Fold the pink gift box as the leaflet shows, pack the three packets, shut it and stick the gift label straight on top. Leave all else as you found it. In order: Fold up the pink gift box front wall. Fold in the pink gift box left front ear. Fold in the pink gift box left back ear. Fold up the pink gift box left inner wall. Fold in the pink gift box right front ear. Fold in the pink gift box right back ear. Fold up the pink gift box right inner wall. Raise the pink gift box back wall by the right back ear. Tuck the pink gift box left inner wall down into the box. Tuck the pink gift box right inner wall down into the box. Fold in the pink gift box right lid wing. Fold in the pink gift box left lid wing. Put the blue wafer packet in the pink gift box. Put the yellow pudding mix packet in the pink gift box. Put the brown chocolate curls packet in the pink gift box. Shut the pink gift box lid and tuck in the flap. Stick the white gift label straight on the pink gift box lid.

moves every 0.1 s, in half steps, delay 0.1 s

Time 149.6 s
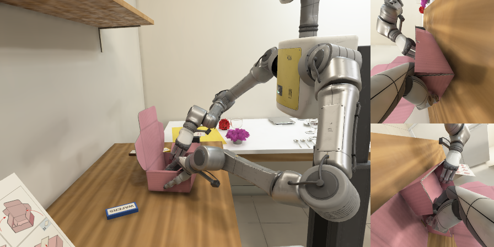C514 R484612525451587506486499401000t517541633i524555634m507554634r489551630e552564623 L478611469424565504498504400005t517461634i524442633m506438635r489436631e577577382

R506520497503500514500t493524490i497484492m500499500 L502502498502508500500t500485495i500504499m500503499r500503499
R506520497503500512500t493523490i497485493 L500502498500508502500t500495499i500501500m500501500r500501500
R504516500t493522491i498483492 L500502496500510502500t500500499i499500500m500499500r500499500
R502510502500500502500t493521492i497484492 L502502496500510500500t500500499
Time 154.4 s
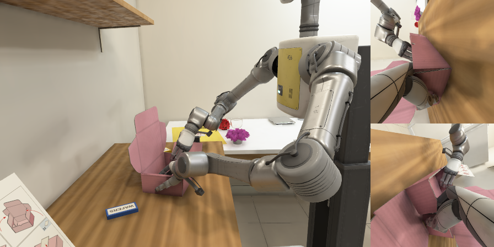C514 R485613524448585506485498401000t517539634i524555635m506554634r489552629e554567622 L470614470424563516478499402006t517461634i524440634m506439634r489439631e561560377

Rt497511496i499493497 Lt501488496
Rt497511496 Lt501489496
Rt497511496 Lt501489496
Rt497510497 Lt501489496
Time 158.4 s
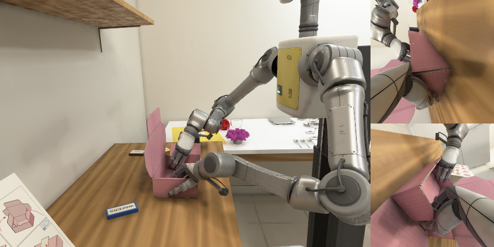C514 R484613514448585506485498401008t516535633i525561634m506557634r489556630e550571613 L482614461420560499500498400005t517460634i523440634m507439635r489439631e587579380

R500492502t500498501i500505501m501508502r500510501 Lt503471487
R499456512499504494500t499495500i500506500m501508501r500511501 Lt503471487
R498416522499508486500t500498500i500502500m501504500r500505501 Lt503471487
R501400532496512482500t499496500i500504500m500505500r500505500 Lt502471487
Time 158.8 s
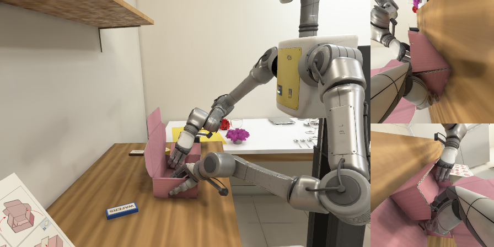C514 R484610514450586506484498401018t516532634i525566635m506566635r489566631e549569615 L482614461420560499499498400005t517460634i523440634m506439635r489439631e587578380

R503404538494514478500t500499500m500502500r500502500 Lt502471487
R508422545490516477500t499495500i500505500m500505500r499505500 Lt502471487
R513444551484518475500t500498500i500502500m500502500r500502500 Lt502471487
R515462553482520476500t499495500i500505500m500505500r500504500 Lt502471487
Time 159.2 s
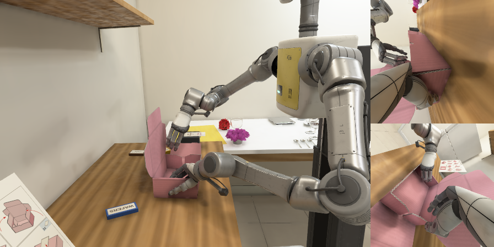C514 R485591522464593507474497403026t515529634i525571635m507571635r489571631e544556622 L482614462420560500499498400005t517460634i523440634m506439635r489439631e587578380

R517470555482522478500t500498500i500502500m500502500r500502500 Lt502471487
R517476555480524478500t499495500i500505500m500505500r500505500 Lt502471487
R517480555480524478500t500498500i500502500m500502500r500502500 Lt502471487r500504499
R517488561480524480500t499495500i499505500m500505500r500505500 Lt502471487
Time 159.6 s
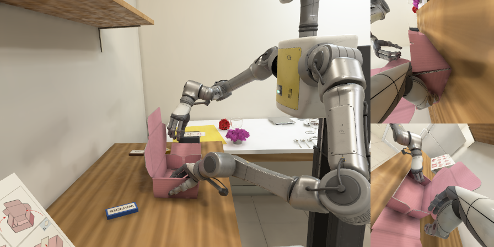C514 R489585533480598497458489410034t514525634i525575635m507575635r489575631e551550633 L482614462420560500499498400005t517460634i523440634m506439635r489438631e587578380

R520496564481526486500t500498500i499502500m500502500r500502500 Lt502471487
R520510568483530489500t499495500i500505500m500504500r500505500 Lt502471487
R521522572485532493500t500498500i500501500m500501500r500502500 Lt502471487r500505498
R521530574488534497500t499495500i500504500m500504500r500505500 Lt502471487
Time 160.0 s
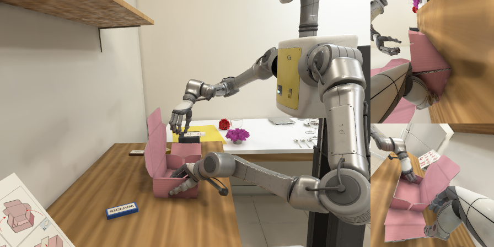C514 R492584545490599487442483420041t514521634i525579635m507579635r489579631e565547643 L482614462420560500499498400005t517460634i523440634m506439635r489438632e587578380

R520532570488532499500t500498500i500501500m500502500r500501500 Lt502471487
R517524551492524501500t499495500i500505500m500505500r500504500 Lt502471487
R511514529496514500500t499494500i500507500m500507500r500506500 Lt502471487
R503506510t499495500 L502506498502498504500t502471487
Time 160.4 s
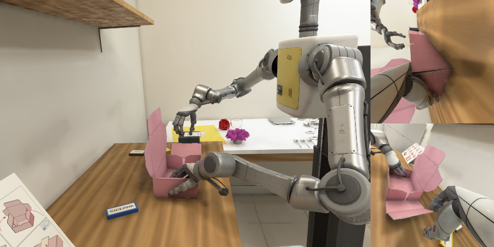C514 R496590561488597479424478439050t513517634i525582636m507583635r489583631e583550649 L483614462420560500499498400005t517460634i523440634m506439635r489438631e587578380

Rt500498500 Lt502471487
Lt501471487
Lt501471487
Lt501471487
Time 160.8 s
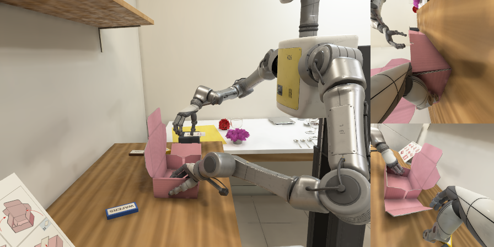C514 R496591562488597479423477441060t512513634i525589636m507589635r489589631e585550649 L482614462420560500500499400005t517460634i523440634m506439635r489438631e586578380

Lt501471487
R508522499500502500500 Lt501471487
R520564502500506500500 Lt501471487i500509497
R523580492500506500500 Lt501471487
R515560469500504502500 Lt501471487
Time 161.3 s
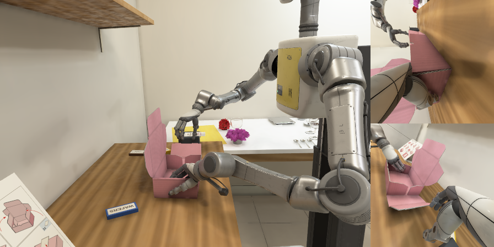C514 R499600562487597479421478443060t512513634i525589636m507589635r489589631e589555648 L482614462420560499500499400005t517460634i524440634m506439635r489438631e586578380

R505518447 Lt501471487m500509495
R496478438502500500500 Lt501471487
R492456432502492500500 Lt501471487
R488452431500482500500i501500500 Lt501471487
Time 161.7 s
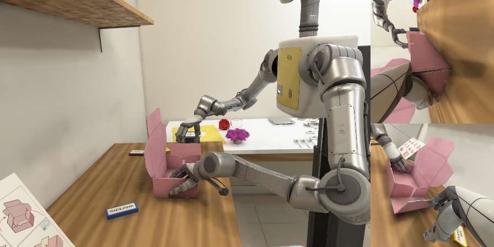C514 R499601552487597480421477443060t512513634i524589635m507589635r489589631e588566640 L482614462420560500500499400005t517460634i525440634m507439635r489438631e586578380

R484460433500472500500 Lt501471487
R483468441500466500500i501500500 Lt501471487
R481476447500462500500 Lt501471487
R482482451500460500500 Lt501471487i498509496
